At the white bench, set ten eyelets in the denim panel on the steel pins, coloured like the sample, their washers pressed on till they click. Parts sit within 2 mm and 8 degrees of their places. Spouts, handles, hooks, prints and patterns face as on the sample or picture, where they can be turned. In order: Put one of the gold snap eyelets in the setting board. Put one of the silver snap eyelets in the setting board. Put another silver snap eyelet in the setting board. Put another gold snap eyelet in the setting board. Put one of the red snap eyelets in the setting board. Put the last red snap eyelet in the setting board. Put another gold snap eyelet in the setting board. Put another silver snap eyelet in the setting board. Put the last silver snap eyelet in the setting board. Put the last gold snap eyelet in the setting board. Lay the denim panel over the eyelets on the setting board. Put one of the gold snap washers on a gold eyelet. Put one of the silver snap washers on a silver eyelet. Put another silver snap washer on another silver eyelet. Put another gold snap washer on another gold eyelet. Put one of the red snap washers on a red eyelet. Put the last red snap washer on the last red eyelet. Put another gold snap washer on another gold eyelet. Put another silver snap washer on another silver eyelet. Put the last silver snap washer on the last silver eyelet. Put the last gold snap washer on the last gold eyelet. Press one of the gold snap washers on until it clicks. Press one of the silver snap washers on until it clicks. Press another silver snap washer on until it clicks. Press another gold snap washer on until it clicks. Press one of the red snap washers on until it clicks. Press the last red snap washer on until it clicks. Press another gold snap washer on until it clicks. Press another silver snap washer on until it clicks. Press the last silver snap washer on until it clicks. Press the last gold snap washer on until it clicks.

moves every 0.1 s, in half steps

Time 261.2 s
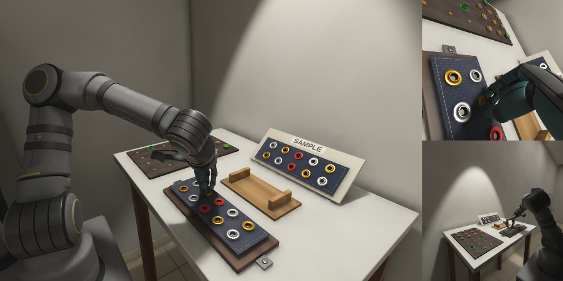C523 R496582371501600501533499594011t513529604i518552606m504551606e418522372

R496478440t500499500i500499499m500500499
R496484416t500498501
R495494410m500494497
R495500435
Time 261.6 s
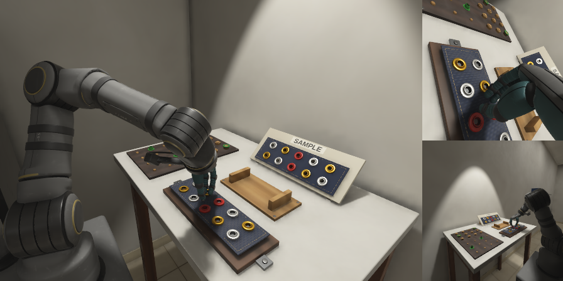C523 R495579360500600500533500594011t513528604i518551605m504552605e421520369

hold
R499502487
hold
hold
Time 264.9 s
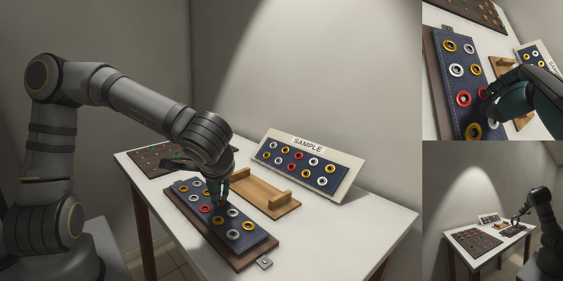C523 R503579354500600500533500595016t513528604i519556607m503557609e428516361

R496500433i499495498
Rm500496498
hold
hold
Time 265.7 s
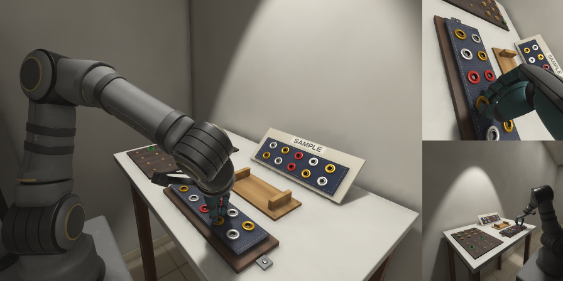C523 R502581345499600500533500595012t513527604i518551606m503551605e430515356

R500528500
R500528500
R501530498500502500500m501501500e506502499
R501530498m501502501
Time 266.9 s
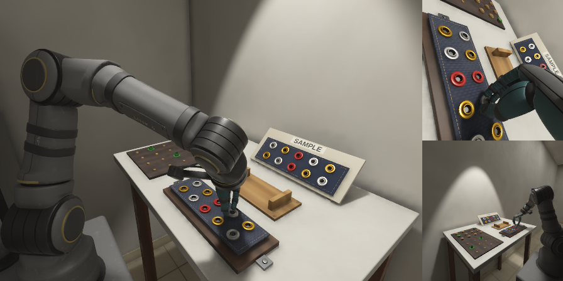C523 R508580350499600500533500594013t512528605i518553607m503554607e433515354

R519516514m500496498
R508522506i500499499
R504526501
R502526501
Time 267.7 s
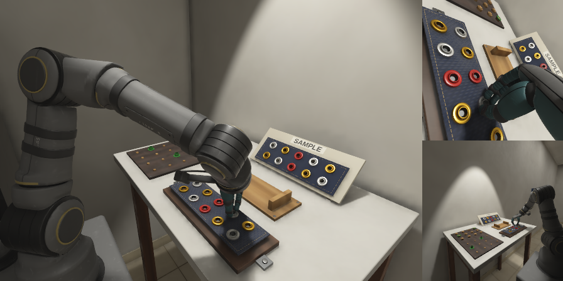C523 R510582352501600502533498594010t513527604i517549604m504549604e435514351

R500486490t501501499m500508504
R499480467t501502500i500507503m500509505
R496478440t500500501i501507502m498507503
R494484417i501500500m499499500
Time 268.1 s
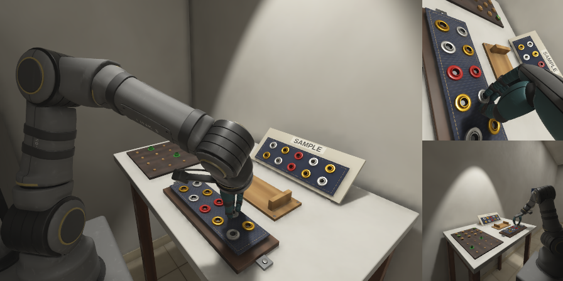C523 R510580346500600500533500594018t513528604i518557608m503558609e434514350

R493494411i500496498m499494497e513492458
R496500433i500495498m500494497
Rm500496498
hold
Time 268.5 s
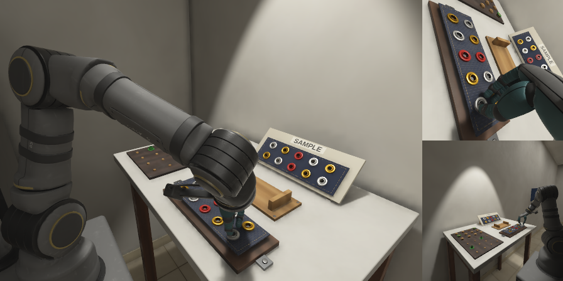C523 R509579336500600500533500594012t513527605i518552606m503552606e436513344

Ri500499500
hold
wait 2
R502508501500498500500
R502518501
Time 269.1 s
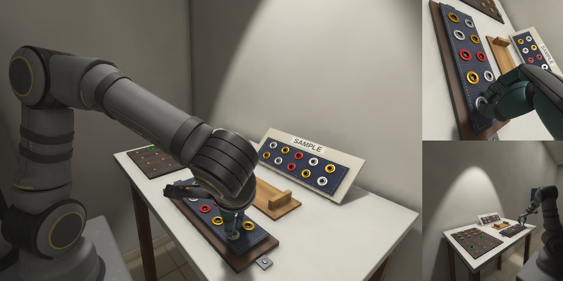C523 R509580336500600500533500594012t513527605i518551606m503552606e436513344

R502526501
R500528500
R500528500
R501532498i500501500m501500501
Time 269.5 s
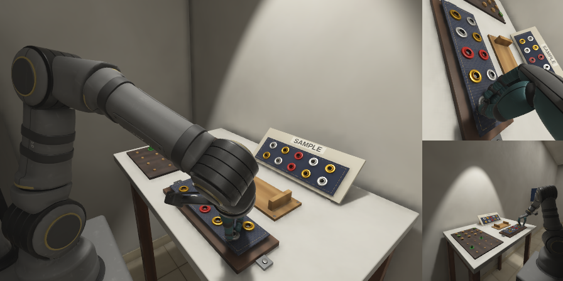C523 R509582336501600501532499595011t513527605i518550605m503550604e437513344

Rt500501499i500503500m501502501
R500526497i500504501m502503502
R500506497t500502498i500506502m501505503
R503486500t500503499i500507504m501507505
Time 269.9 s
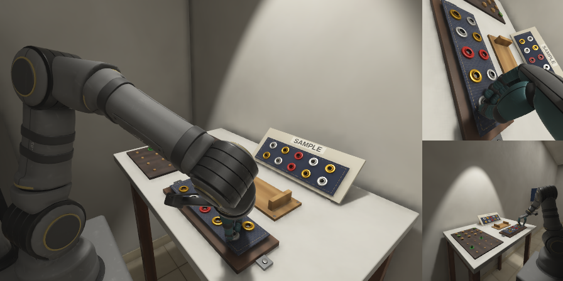C523 R509582336501600501532499595010t513528604i518551605m504550604e437513344

R516478509m500508505
R532478523497500500500t500500501i499506503m498508505
R544486532i500498499m498501500
R547500534t500498501i500495498m499495497
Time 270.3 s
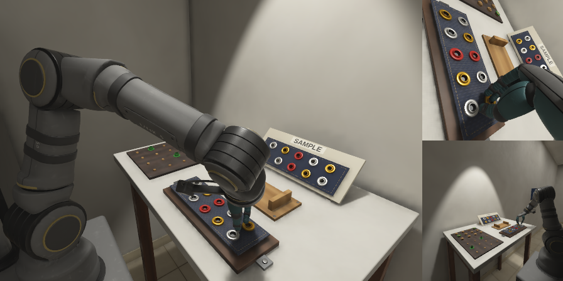C523 R514579339500600500532500595015t513528604i517555607m503557609e439514345

R536512526m500494496
R519518514i500498498
R506524505i500499499
R502526501
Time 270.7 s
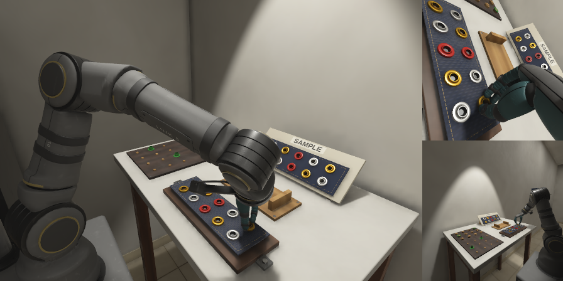C523 R517582342500600500532500595012t513527605i518551605m503551605e443516349

R500526500m500499500
R501530498m501500501
R501530498t500501500i500501502
R500526497i500502502m501502502
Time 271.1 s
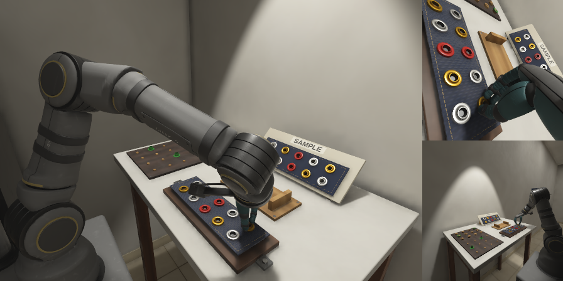C523 R517582342501600501532498595011t513526605i518549605m504549604e444516349

R501506496t500503499i501504503m501503503
R501490496t500504499i501507503m500505504e494500501
R500486497i501508503m499506504e493500503
R500488500t499500500i500508501m498505502e496498502
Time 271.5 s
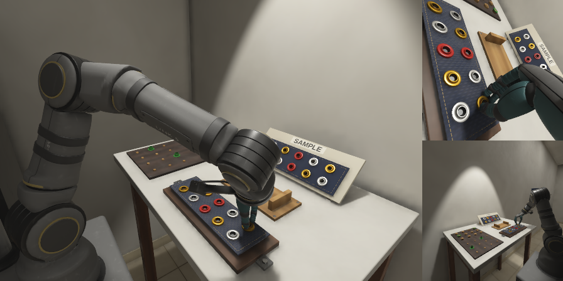C523 R517581342500600500532500595013t513530604i518556608m504554608e443516349

Rt500498500i500499498m498502499
Ri499496497m500498497
Ri500495498m501496497
hold
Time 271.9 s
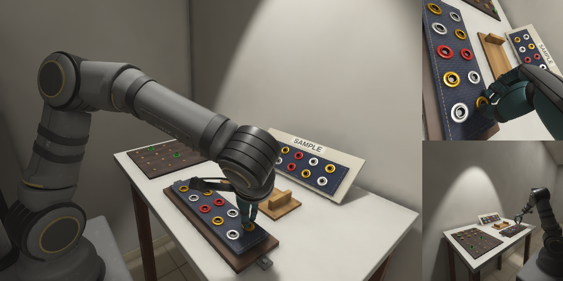C523 R517580342500600500532500595012t513528604i518552605m503553605e443516349

R501488498500504500500t500493501i500505500m500504500
R502468494500510500500t500488500i500511500m500511500
R504448478500516500500t500483500i500516500m500516500
R507436456500522500500t500486500i500514500m500514500
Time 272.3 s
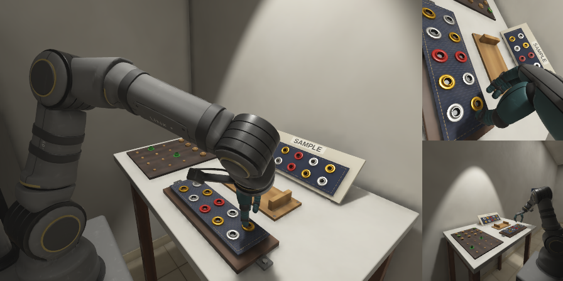C523 R517575340500600500538500593038t513515604i518565605m503565605e441515347

R508438441502524501500
R508448441502522501500
R506464455500516500500t500498500
R504482474
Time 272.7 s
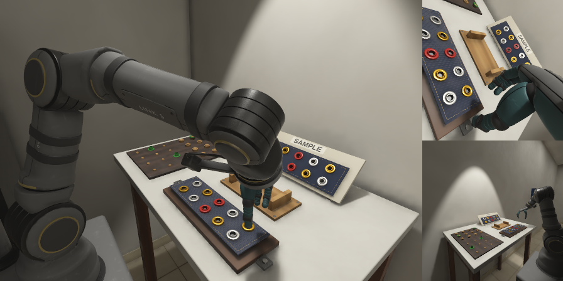C523 R518567331500600500548500588050t513508605i518570605m503570605e440514345

Re506504505
hold
hold
hold
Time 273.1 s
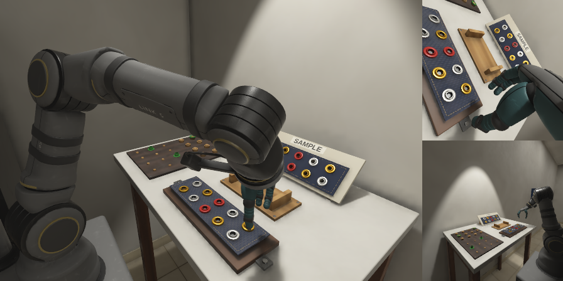C523 R518567330500600500549500587050t513508605i518571605m503570605e441515345

hold
hold
hold
hold
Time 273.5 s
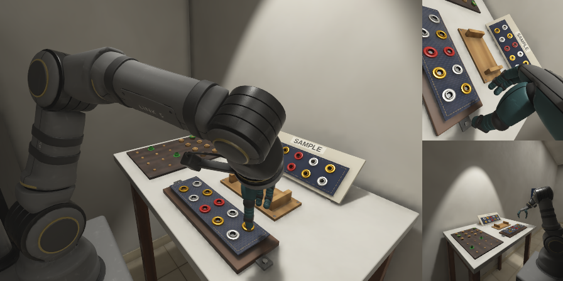C523 R518567330500600500549500587050t513508605i518571605m503570605e441515345

hold
hold
hold
hold
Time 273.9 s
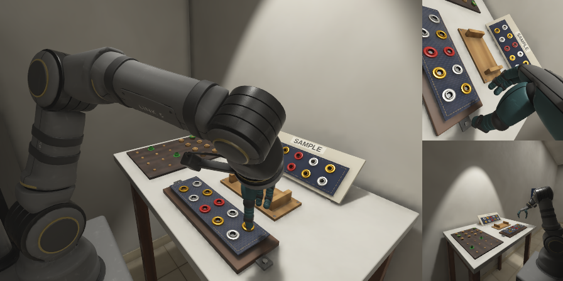C523 R518567330500600500549500587050t513508605i518571605m503570605e441515345

done
